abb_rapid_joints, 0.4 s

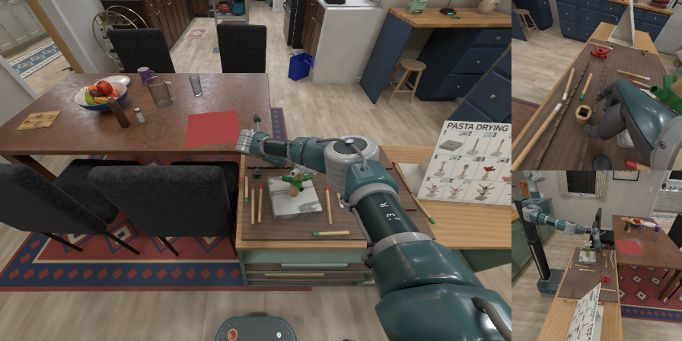R joints 78 8 -108 57 50 -89 163, 689 -90 80, 45 -3 -89, -8 -100 0, 37, tips 15 11 124, 15 82 125, 6 43 74, -10 40 66, -21 39 60. Torso joints 751. Base. Head 0 50. Camera 132 -2 668, 64 0 -77, 0 -100 0
MoveAbsJ [77.6,7.8,-107.8,56.7,50.0,-89.3,163.3], vmax, fine, tool0;
g_MoveTo 36.6;
Set_thumb [14.9,11.3,124.3];
Set_index [14.6,82.5,125.4];
Set_middle [6.0,43.4,74.3];
Set_ring [-9.8,40.2,66.0];
Set_little [-21.5,39.3,59.6];
Set_torso [751.0];
Set_base [0.0,0.0,0.0];
Set_head [0.0,50.0];

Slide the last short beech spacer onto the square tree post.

MoveAbsJ [72.7,2.1,-107.6,40.9,48.4,-81.9,158.0], vmax, fine, tool0;
g_MoveTo 36.3;
Set_thumb [14.9,11.5,124.3];
Set_index [14.7,83.1,125.4];
Set_middle [6.6,43.1,74.4];
Set_ring [-9.8,40.4,66.0];
Set_little [-21.3,39.3,59.7];
Set_head [-0.2,50.0];
